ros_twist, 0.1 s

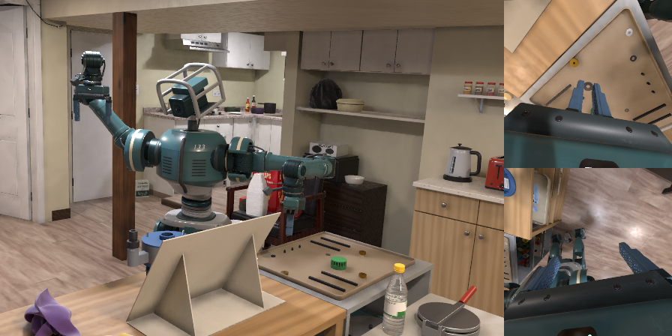R 297 -292 467, 0 0 -100, 0 -100 0, 110. L 357 457 148, 1 -1 -100, -100 -8 0, 16. Base. Camera 1984 637 652, -97 -19 -18, -20 98 5

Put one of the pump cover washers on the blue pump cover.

right_twist: {linear: {x: 0.000, y: 0.000, z: 0.000}, angular: {x: 0.00, y: 0.00, z: 0.00}}
right_gripper: {position: 0.110}
left_twist: {linear: {x: 0.126, y: -0.194, z: 0.063}, angular: {x: 0.03, y: -0.03, z: -0.30}}
left_gripper: {position: 0.011}
cmd_vel: {linear: {x: 0.000, y: 0.000}, angular: {z: 0.00}}
